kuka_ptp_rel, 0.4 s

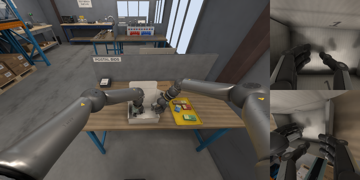R joints 87 36 -114 74 -47 25 -137, 611 -178 101, 0 45 -89, 0 -89 -45, 24, tips 0 -23 145, 23 18 146, 0 18 146, -23 19 145. L joints 80 -8 -119 49 -55 1 -119, 633 -42 27, 20 -4 -98, -2 -100 3, 24, tips 0 21 145, 23 -21 146, 0 -20 146, -23 -19 147. Torso joints 811. Base. Camera 134 -4 745, 75 -2 -66, -3 -100 0

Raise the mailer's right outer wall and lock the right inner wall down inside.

R: PTP_REL {A1 -1.32, A2 -0.63, A3 -0.30, A4 -1.80, A5 1.07, A6 0.44, A7 -0.79}
R: GRIP(29.7)
R: SET_index({index_x 0.0, index_y 2.8, index_z 0.3})
R: SET_middle({middle_x 0.0, middle_y 2.4, middle_z 0.2})
R: SET_ring({ring_x 0.0, ring_y 2.4, ring_z 1.3})
L: PTP_REL {A1 -0.22, A2 -0.47, A3 -0.22, A4 -1.20, A5 0.02, A6 0.66, A7 -0.45}
L: GRIP(23.9)
L: SET_ring({ring_x 0.0, ring_y -1.3, ring_z 0.0})
SET_base({forward -0.2, left -0.2, turn_left -0.05})
